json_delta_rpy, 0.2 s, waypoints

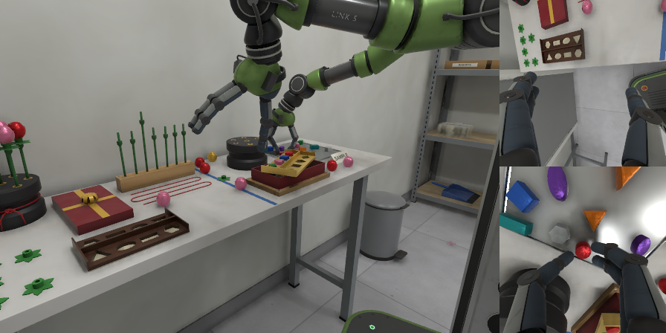R 548 -206 37, -4 -1 -100, -96 -28 4, 26, tips 0 -22 145, 12 20 146, -12 21 147. L 390 351 211, 38 23 -90, -41 -83 -38, 126, tips 0 75 145, 12 -74 147, -12 -74 147. Base. Camera 63 819 334, 50 -81 -31, -85 -52 -1

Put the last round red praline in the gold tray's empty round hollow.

{"right": {"position": {"x": -0.4, "y": 0.7, "z": -11.2}, "rotation": {"roll": 0.4, "pitch": 0.2, "yaw": 0.0}, "thumb": {"thumb_x": 0.0, "thumb_y": -0.1, "thumb_z": 0.0}, "index": {"index_x": 0.0, "index_y": 0.1, "index_z": -0.1}, "middle": {"middle_x": 0.0, "middle_y": 0.1, "middle_z": -0.1}}, "left": {"position": {"x": 0.0, "y": -0.1, "z": 0.0}, "rotation": {"roll": -0.1, "pitch": 0.0, "yaw": 0.0}}, "base": {"forward": 0.0, "left": -0.1, "turn_left": 0.0}}
